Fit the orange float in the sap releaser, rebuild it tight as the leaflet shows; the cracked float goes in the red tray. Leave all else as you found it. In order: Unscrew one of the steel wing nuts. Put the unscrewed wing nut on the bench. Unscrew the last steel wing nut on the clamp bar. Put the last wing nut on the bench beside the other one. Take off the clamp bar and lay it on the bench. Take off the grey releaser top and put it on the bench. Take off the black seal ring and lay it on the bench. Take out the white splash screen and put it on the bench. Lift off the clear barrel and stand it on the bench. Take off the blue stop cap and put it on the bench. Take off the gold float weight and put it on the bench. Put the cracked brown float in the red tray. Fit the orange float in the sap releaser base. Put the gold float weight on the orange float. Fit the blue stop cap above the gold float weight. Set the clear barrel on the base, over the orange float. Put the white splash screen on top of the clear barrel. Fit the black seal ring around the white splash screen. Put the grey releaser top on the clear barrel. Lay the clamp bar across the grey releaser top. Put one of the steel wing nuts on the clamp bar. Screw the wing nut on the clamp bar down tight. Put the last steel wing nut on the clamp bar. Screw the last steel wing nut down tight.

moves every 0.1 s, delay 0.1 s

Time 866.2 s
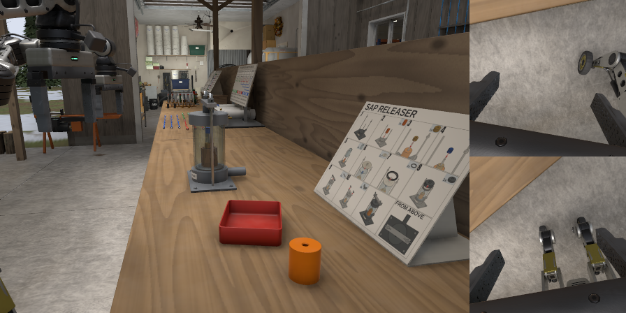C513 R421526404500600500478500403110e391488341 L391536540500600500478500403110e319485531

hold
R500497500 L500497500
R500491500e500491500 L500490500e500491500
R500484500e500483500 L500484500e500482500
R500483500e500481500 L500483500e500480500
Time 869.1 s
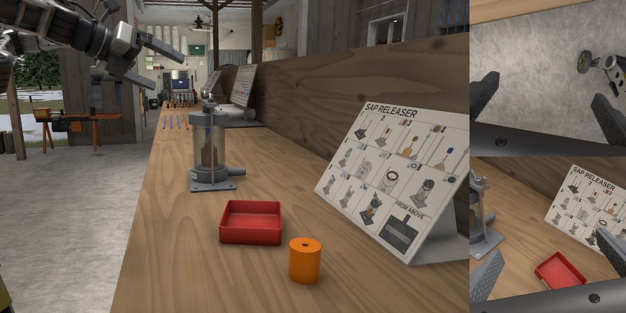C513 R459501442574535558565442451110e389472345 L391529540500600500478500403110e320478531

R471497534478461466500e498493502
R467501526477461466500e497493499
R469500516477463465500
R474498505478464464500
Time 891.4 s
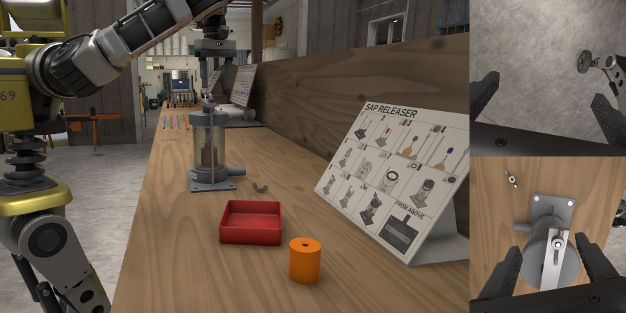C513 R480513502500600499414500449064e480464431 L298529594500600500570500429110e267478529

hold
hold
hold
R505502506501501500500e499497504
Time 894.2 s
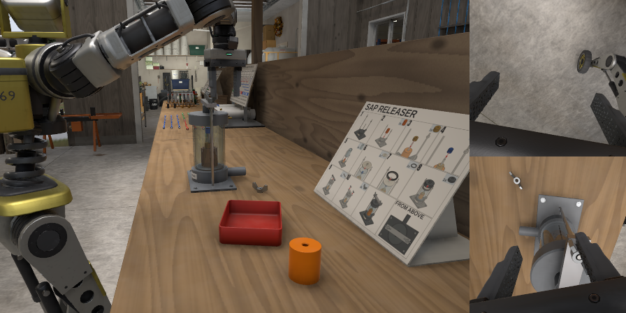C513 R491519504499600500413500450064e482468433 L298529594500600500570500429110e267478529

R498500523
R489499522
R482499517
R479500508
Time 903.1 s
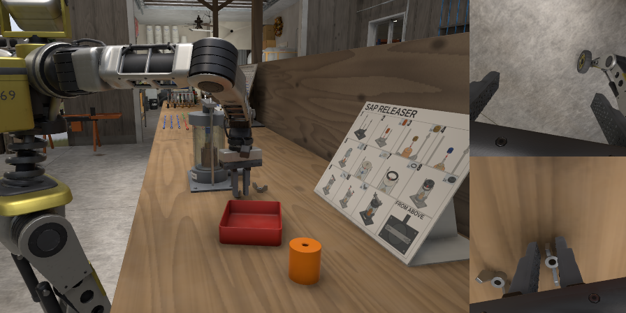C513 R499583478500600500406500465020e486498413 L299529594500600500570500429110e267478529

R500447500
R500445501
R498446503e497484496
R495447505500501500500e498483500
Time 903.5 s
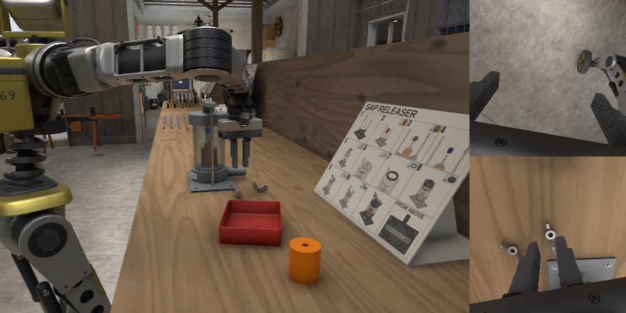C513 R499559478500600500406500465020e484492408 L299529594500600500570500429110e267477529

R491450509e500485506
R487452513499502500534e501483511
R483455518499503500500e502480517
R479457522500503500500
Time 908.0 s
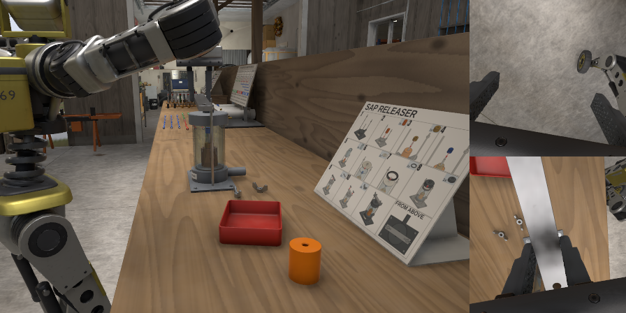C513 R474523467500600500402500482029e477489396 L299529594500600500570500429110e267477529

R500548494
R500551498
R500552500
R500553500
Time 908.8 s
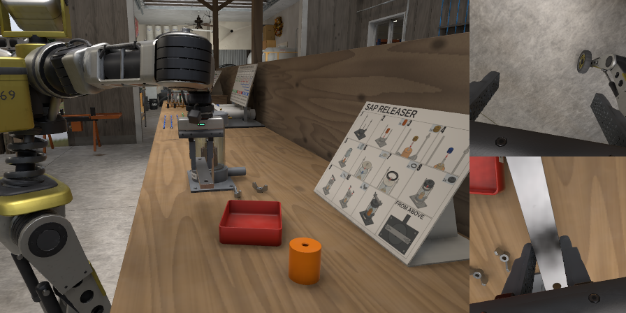C513 R474568464500600500402500482029e477499394 L299529594500600500570500429110e267477529

R500544501
R500535501
R500524500
R501513500
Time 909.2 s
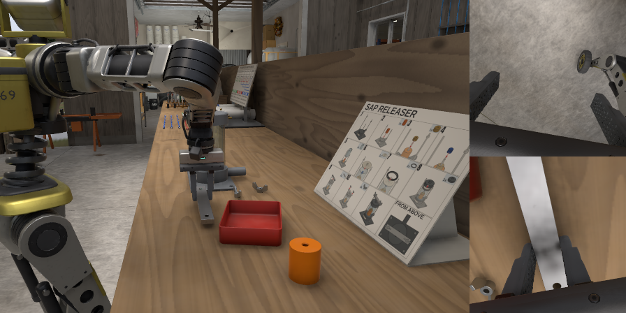C513 R474586465500600500402500482029e480502399 L299529594500600500570500429110e267477529

R500505500
R500502500
hold
hold
R500500500500500500500
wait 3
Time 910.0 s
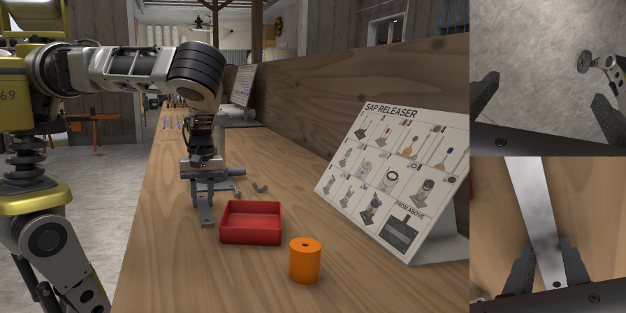C513 R474588465500600499402500482029e480502400 L299529594500600500570500429110e267477529

R500500500500500500516
hold
hold
hold
R500498500
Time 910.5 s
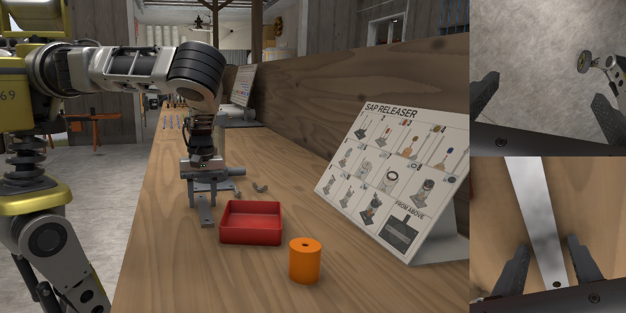C513 R474588465500600499402500482045e480502400 L299529594500600500570500429110e267477529

R500489500
R500477500501500500500
R500463501
R501453503500499500500
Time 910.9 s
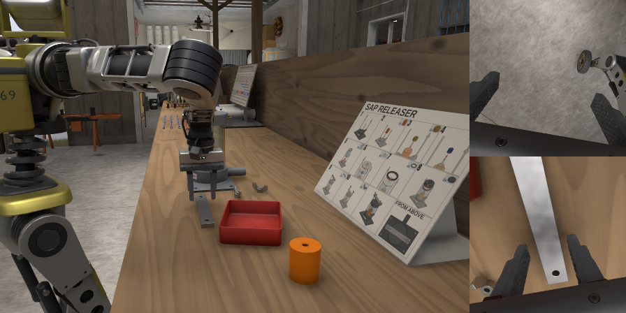C513 R474579465500600501402500482045e478501396 L299529594500600500570500429110e267477529

R502449508499498500500
R502449513499497500500
R503450518500496500500
R504452523500496500514e511481521
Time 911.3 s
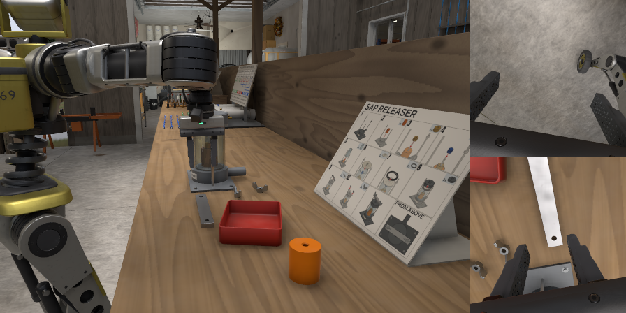C513 R475556470500600500402501478045e479497398 L299529594500600500570500429110e267477529

R504454529500495501500e513476529
R505456533499493500500
R505457535500493500500
R505457536500493500500
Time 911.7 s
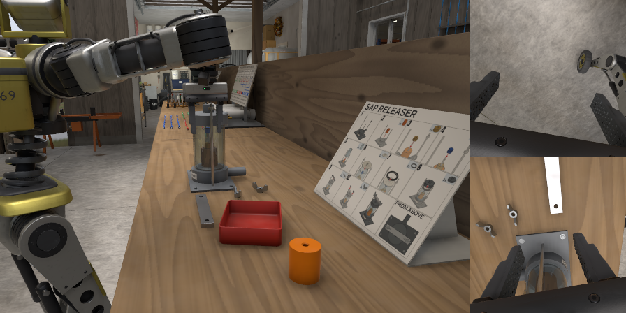C513 R477537483500600500405500469059e484486412 L299529594500600500570500429110e267478529

R505459536500493500500
R504463538500493500500
R501471542500493500500
R497480546500493500500
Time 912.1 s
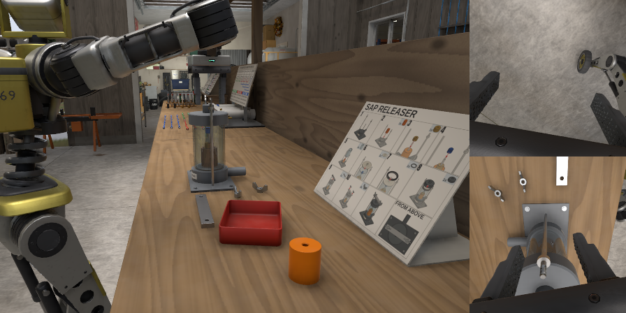C513 R478521500500600500409500459059e485477430 L299529594500600500570500429110e267478529

R494490549500493500500e496486548
R493499548501494500500e494490546
R493510539501495499500
R495520526501497499500
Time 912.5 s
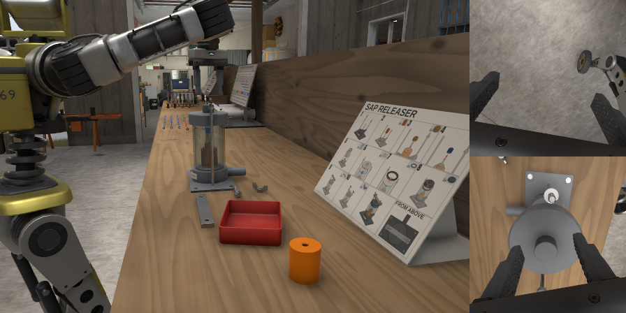C513 R475519520500600500413500451059e483474449 L298529594500600500570500429110e267477529

R499526512501498500500
R500527503
R501522499
R500515499
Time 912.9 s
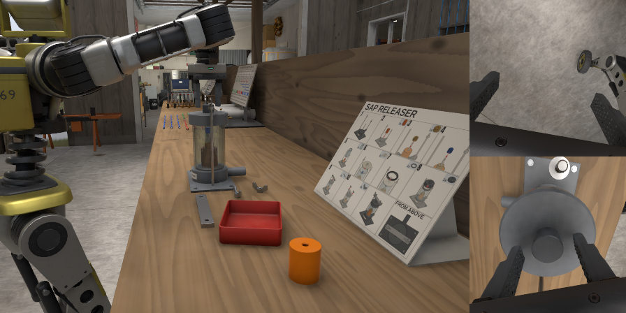C513 R475530523500600500414500449059e484478452 L299529594500600500570500429110e267477529

R500507500
hold
hold
R500500500500500500460
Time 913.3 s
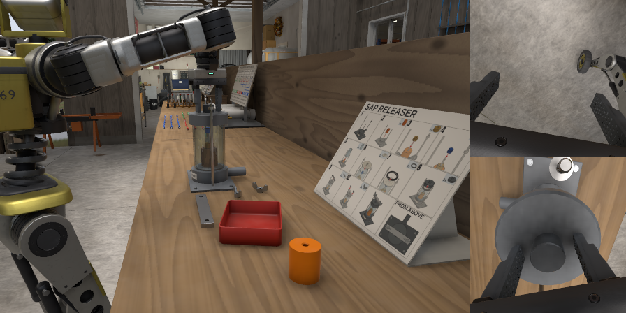C513 R475532523500600500414500449059e485479452 L299529594500600500570500429110e267477529

R500500500500500500460
R500500500500500500460
R500500500500500500490
R500499500500500500490
R500493500500500500490
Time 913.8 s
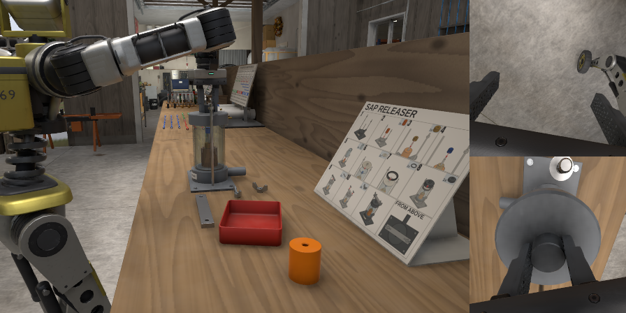C513 R475532523500600500414500449035e485479452 L299529594500600500570500429110e267477529

R500483500
R502473501
R506467501
R518472503
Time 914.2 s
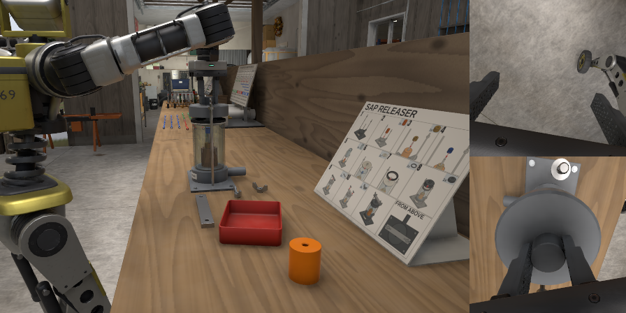C513 R476522524500600500414500449035e483475452 L299529594500600500570500429110e267477529

R534483506
R544494505
R546501500
R542506490
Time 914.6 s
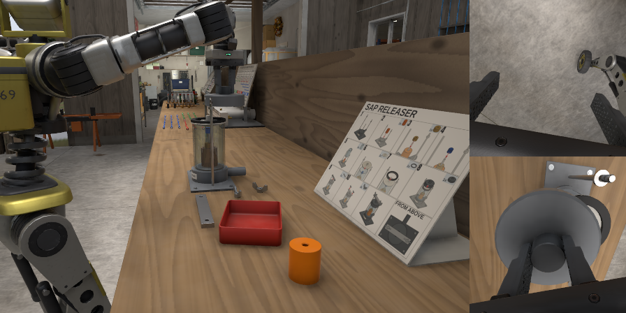C513 R493518525499600500414499449035e483476455 L299529594500600500570500429110e267477529

R536511478e505504483
R530516467e508507472
R525518459e509511463
R522520455
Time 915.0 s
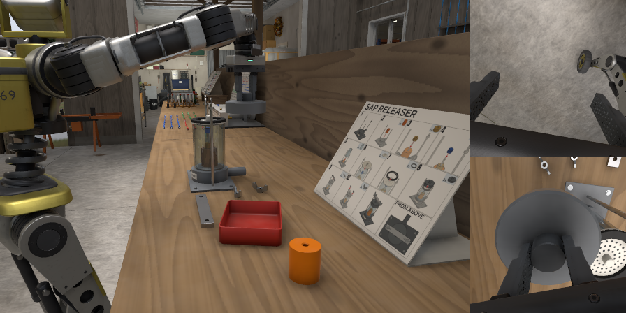C513 R507525512500600501414500449035e486480444 L299529594500600500570500429110e267478529

R521520454499501500500
R521520454
R521520454
R521520454
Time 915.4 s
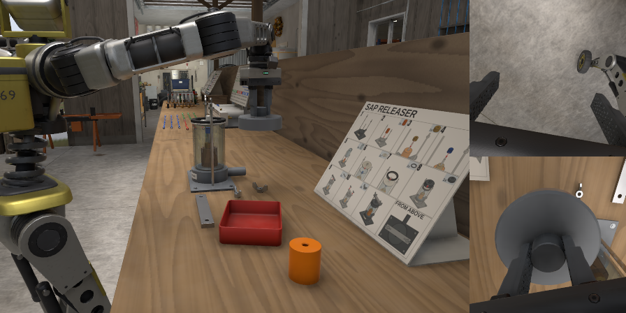C513 R517534492500600500414500450035e487486426 L299529594500600500570500429110e267477529

R521520455
R521520455
R522520454
R522519454
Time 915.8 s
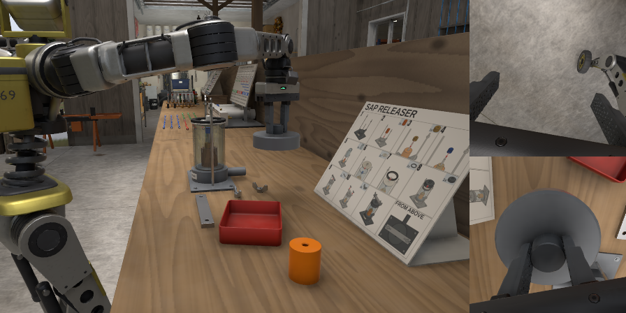C513 R526544472500600500414500450035e485492413 L299529594500600500570500429110e267477529

R521519455e491507476
R521519455e492507480
R522520455e493507484
R521521455e494507487
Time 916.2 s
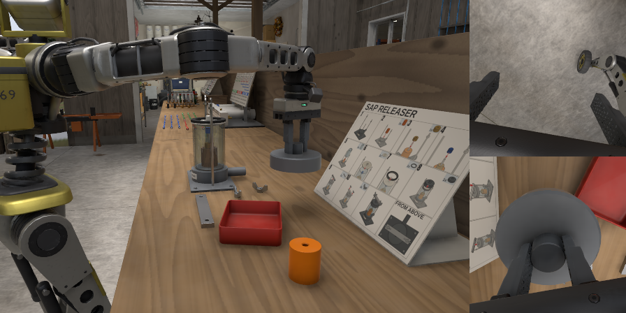C513 R536553452500600500414500450035e482495404 L299529594500600500570500429110e267477529

R521521455e495506490
R518525462
R512533473
R507538486
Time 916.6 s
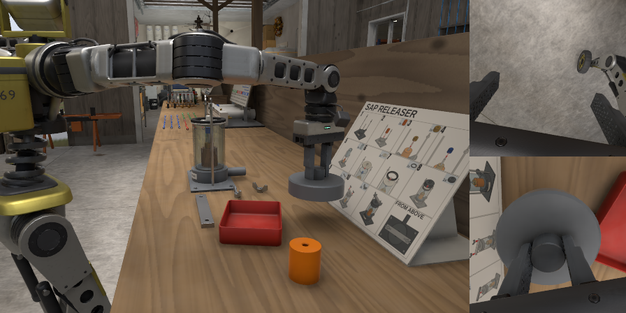C513 R544565436500600500414500450035e481499402 L299529594500600500570500429110e267477529

R503538495
R500531499
R499520500
R500509500
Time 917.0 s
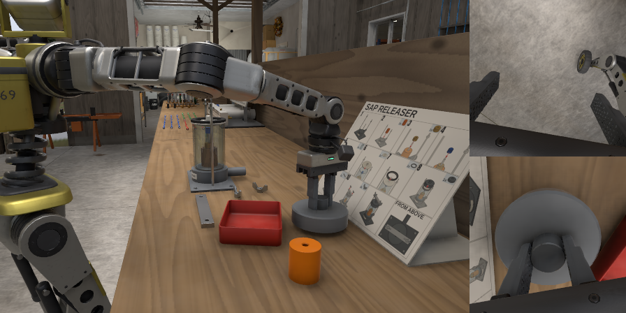C513 R544579434500600500414500450035e482502404 L299529594500600500570500429110e267477529

hold
R500499501
hold
R499499500500500500516
R499500500
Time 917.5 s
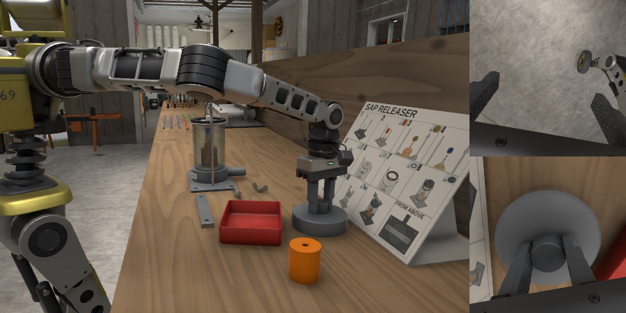C513 R544580434500600500414500450035e483503405 L299529594500600500570500429110e267477529

R500500500
hold
hold
R500494500
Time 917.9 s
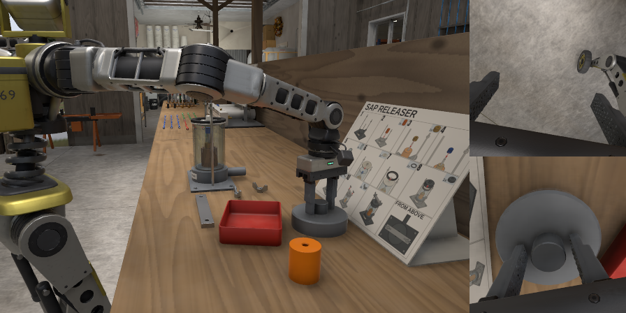C513 R545580434500600500414500450051e483503405 L299529594500600500570500429110e267477529

R500483500
R497476504
R493474509500499500500
R487475521500498500500
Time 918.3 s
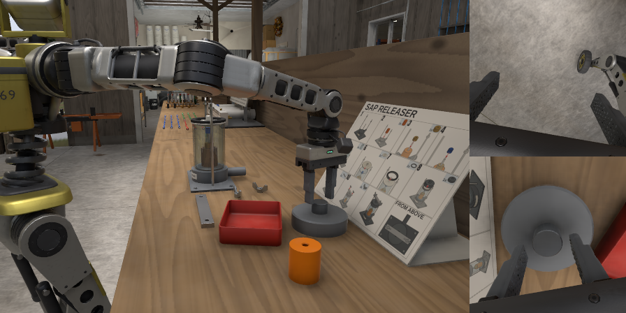C513 R543571436500600500414500449051e481500402 L299529594500600500570500429110e267477529

R479478533500498500483
R474479542500498500500
R473479544500498500500e503492507
R473479544500497501500e505491511
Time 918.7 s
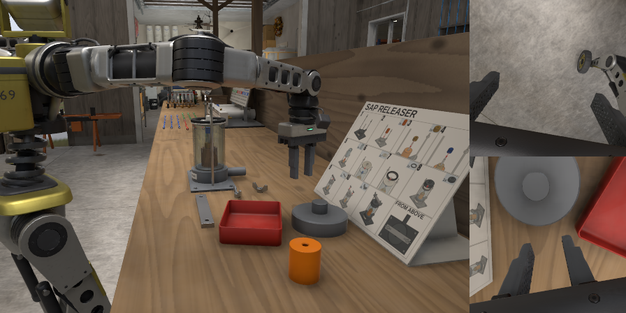C513 R533561453501600500416501447034e481497403 L299529594500600500570500429110e267477529

R472479544500497501500e506491514
R472480545500497500500e507491517
R472480544500498500500e507490519
R472479544500498501500
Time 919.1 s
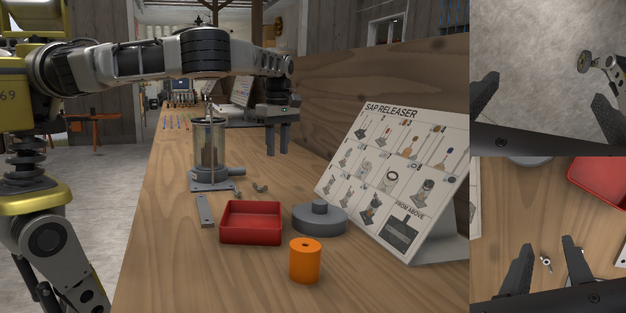C513 R520552472501600500418500443034e484493410 L299529594500600500570500429110e267477529

R473479544500497501500
R473479544501497500500
R472479544501497500500
R472479544e504485535
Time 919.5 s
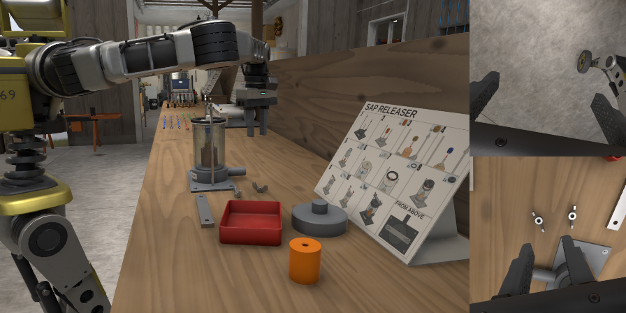C513 R508543491500600500420500440034e487489422 L299529594500600500570500429110e267477529

R473479544500498500500
R473479544500497500500
R471480542500497501500
R468482536500498500500
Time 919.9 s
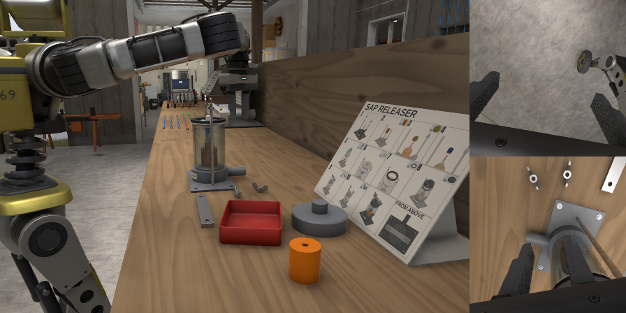C513 R496534510500600499423500437034e487483439 L299529594500600500570500429110e267477529

R464486527501498500500
R457491514e495488512
R451495502e496489504
R454500496
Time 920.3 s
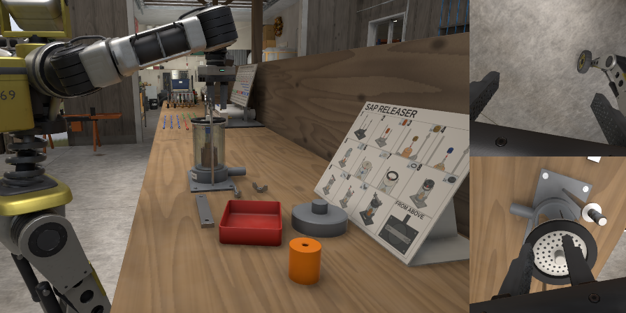C513 R477529518500600500424500435034e485478446 L299529594500600500570500429110e267478529

R462504494
R475512495
R489520498
R497522499
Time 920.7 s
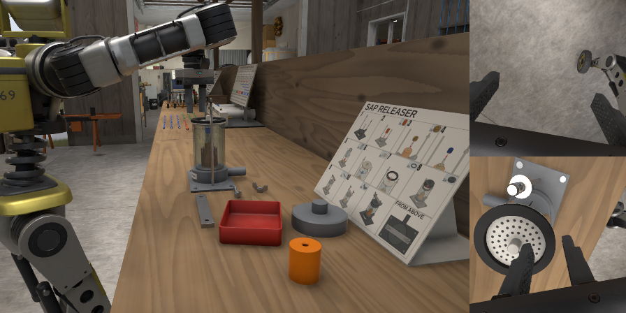C513 R465534516500600500424500435034e486479446 L298529594500600500570500429110e267477529

R500517500
R500510500
hold
hold
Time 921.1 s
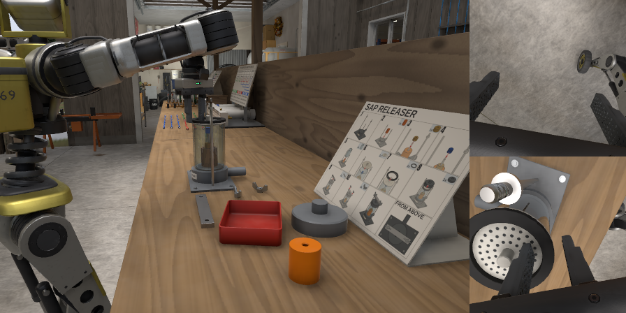C513 R465539516500600500424500435034e486481446 L299529594500600500570500429110e267477529

R501500500500500500466
hold
hold
hold
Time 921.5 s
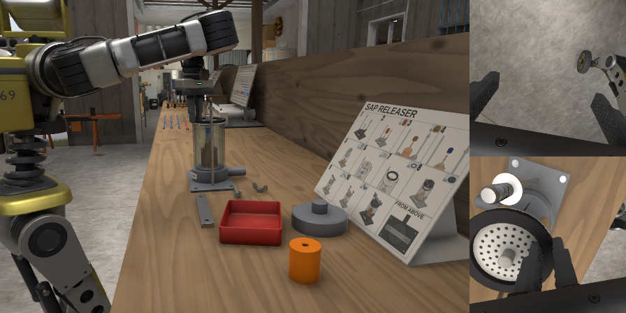C513 R465539516500600500424500435013e486481446 L299529594500600500570500429110e267477529

hold
R500493500
R500483500
R504475501
R511471502
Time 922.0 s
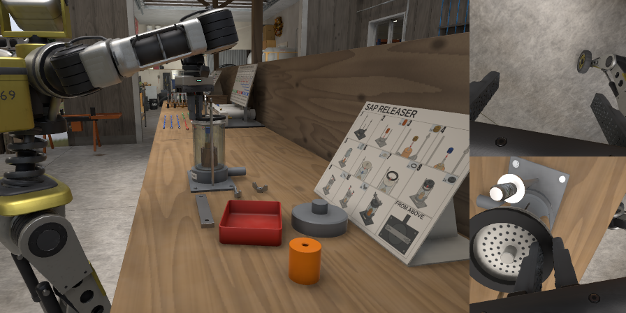C513 R466534516500600500424500435013e486479446 L299529594500600500570500429110e267477529

R524477504
R539489507
R548501507e501504503
R550510505e501505504
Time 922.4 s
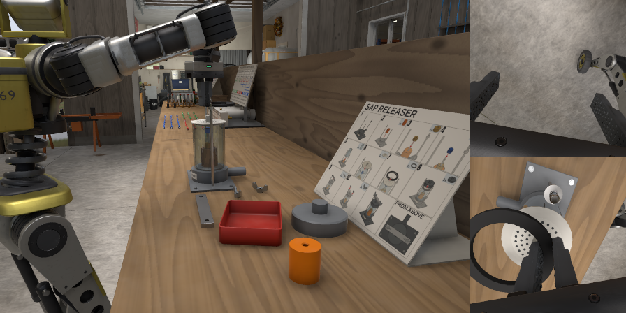C513 R479526518499600500424500435013e485478446 L299529594500600500570500429110e267477529

R547519502
R543529499
R540537495
R538541493
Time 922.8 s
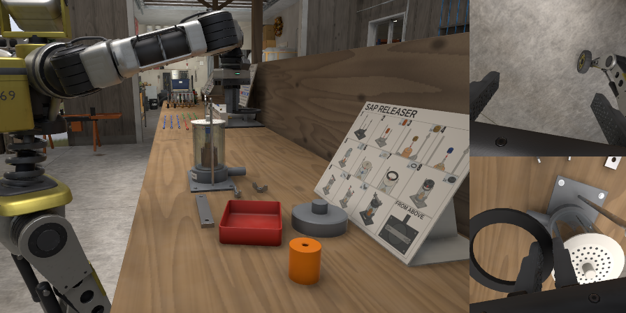C513 R498536518499600500424499435013e487485447 L299529594500600500570500429110e267478529

R536543493500500499500
R536543493
R536542493
R536542493
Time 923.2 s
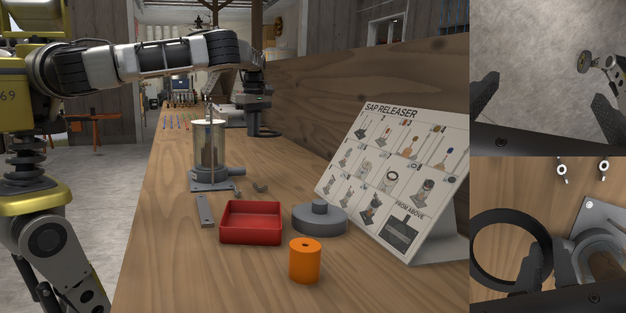C513 R514555515500600500424499435013e488494449 L299529594500600500570500429110e267478529

R530545494
R522548496
R513547498
R505544500
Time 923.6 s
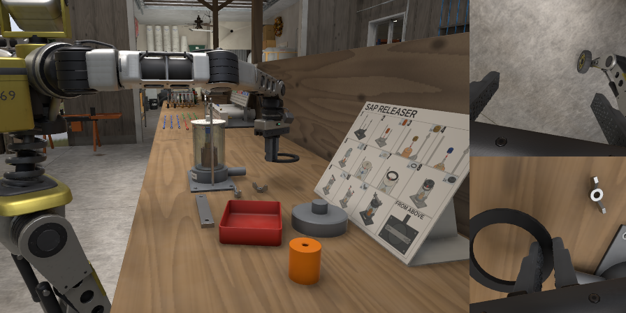C513 R526575513500600500424499436013e487506455 L299529594500600500570500429110e267478529

R501534501
R500522500
R500512500
hold
